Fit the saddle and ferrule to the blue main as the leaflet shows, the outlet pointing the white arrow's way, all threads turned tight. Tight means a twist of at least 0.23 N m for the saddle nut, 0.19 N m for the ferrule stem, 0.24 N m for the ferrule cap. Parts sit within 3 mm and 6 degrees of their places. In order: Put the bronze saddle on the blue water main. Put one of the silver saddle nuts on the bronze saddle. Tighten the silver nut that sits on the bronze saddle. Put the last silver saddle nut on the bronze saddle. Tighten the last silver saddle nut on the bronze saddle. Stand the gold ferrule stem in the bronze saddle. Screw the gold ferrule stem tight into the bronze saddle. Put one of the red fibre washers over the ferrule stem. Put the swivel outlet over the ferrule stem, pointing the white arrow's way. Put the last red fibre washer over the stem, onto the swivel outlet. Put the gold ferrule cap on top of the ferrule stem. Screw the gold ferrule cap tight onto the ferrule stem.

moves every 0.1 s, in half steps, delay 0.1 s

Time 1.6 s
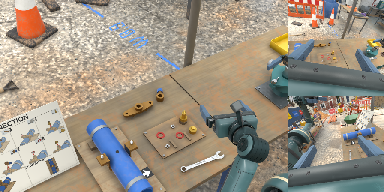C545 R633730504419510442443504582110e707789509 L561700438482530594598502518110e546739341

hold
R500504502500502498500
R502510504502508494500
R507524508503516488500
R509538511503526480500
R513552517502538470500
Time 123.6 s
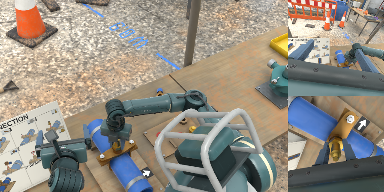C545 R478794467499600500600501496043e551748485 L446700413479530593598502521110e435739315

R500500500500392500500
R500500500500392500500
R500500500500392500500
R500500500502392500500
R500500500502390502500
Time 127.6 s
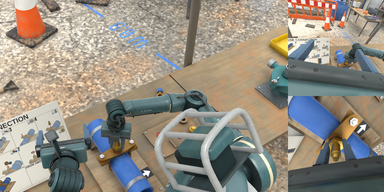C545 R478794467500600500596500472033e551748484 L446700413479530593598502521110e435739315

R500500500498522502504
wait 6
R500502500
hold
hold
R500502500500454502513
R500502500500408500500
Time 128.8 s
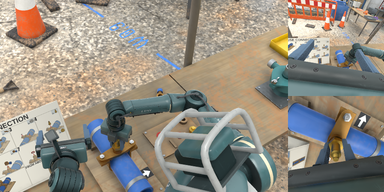C545 R478794467500600500595500467034e551748485 L446700412479530593598502521110e435739315

R500502500502392500500
R500500500502392502500
R500500500500392502500
R500500500500392500500
R498500498502390500500
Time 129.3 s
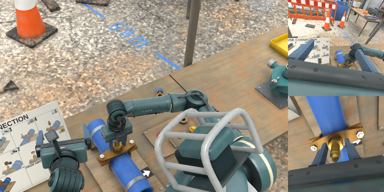C545 R478795467498600500577502563046e552749485 L446700413479530593598502521110e435739315

R498500498502392500500
R500500500502390500500
R500500500502392500500
R500500500500392500500
R500500500500392500500
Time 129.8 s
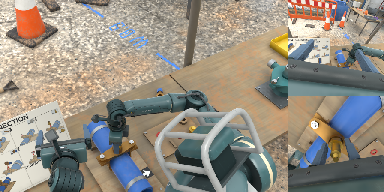C545 R478795466498600499485500599046e552749485 L446700413479530593598502521110e435739315

R500500500502392500500
R500500500502392500500
R500500500502390500500
R500500500502392500500
R500500500502390500500
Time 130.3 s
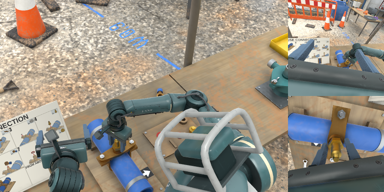C545 R478795466498600498407499538046e552749485 L446700412479530593598502521110e435739315

R500500500500392500500
R500500500500392500500
R502500500502398500500
R502500500502430500500
R500500500500476500483
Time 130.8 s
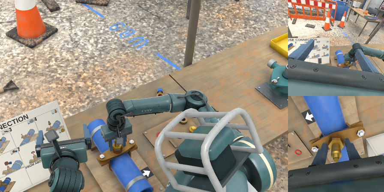C545 R478795466499600498417498445046e551749485 L446700412479530593598502521110e435739315

R500500502500536500500
R500500500500586500500
R500500500498608498500
R500500500498610500500e500508500
R500500500498610500491
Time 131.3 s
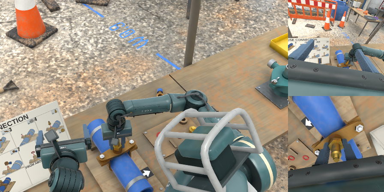C545 R478795466499600498400499499034e551749485 L446700412479530593598502521110e435739315

R500500500498610500500
R500500500500610500500
R500500500500610500500
R500500500498612500500
R500500500498610500504
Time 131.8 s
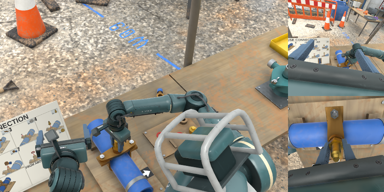C545 R478795466498600499449500586033e551749485 L446700413479530593598502521110e435739315

R500500500498610500500
R500500500498610500500
R500500500498610500500
R500500500498610500500
R500500500498612502500
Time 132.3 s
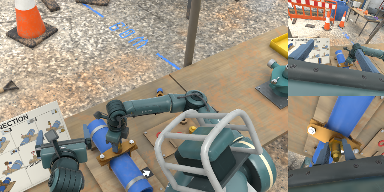C545 R478795466499600500548501587033e551749485 L446700412479530593598502521110e435739315

R500500500498612502500
R500500500496608502500
R500500500496610502500
R500500500496610502500
R500500500498604502500
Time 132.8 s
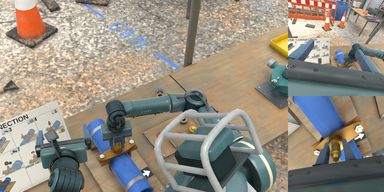C545 R478795467500600501600500501033e551748484 L446700412479530593598502521110e435739315

R500500500498564502500
hold
hold
R500500500498500502500
R500500500498494502513
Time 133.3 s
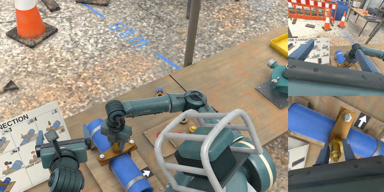C545 R478795467500600501593500463033e551748484 L446700412479530593598502521110e435739315

R500500500498458502500
R500500500500418502500
R500500500500402500500
R500500500500398500500
R500500500500398500500
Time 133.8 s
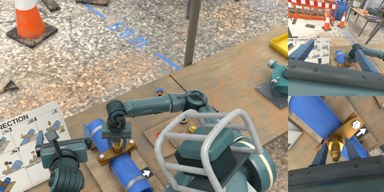C545 R478795467499600500597501523046e551748485 L446700412479530593598502521110e435739315

R500500500502400500500
R498500500502398500500
R498500500500400500500
R500500500500400500500
R500500500502398502500
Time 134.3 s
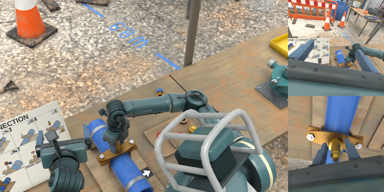C545 R478795467499600499537501593046e552749485 L446700412479530593598502521110e435739315

R500500498502398502500
R500500498500398500500
R500500500500400498500
R500500500502400500500
R500500500502398500500
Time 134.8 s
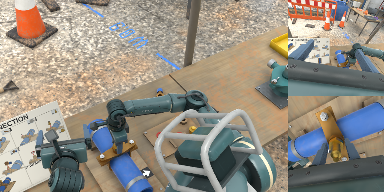C545 R478795466498600498444500583046e552749485 L446700413479530593598502521110e435739315

R500500500502404500500
R500500500500436500500
R500500500500478500460
R500500500500534500460
R500500500498582500460
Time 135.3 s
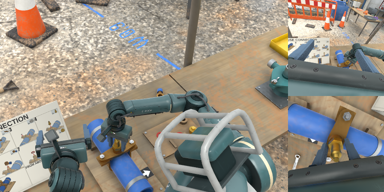C545 R478795466499600498410499543036e551749485 L446700412479530593598502521110e435739315

R500500500498602500500
R500500502500604500500
R500500502500606500500
R500500500498604500500
R502500500498604500500e498504500
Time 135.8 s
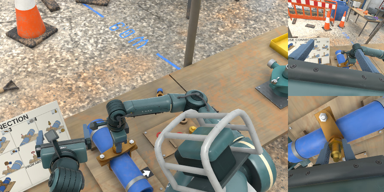C545 R478795466498600499483501599032e552749485 L446700412479530593598502521110e435739315

R502500500498606500500
R502500500498604500500
R502500500498604500500
R502500500498604500500
R502500500496600502500
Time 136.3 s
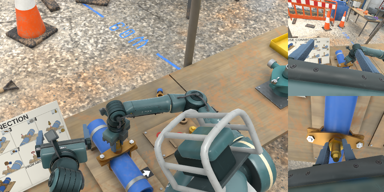C545 R478795467499600501574500568032e551749485 L446700412479530593598502521110e435739315

R500500500496580502500
R500500500498558502500
R500500500498538502500
R500500500498524502500
R500500500498514502500
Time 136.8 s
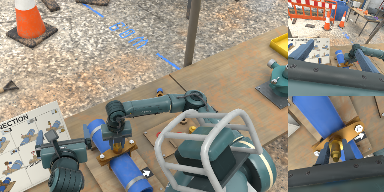C545 R478795467500600501599500517032e551748484 L446700412479530593598502521110e435739315

hold
hold
R500498500498504502516
hold
hold
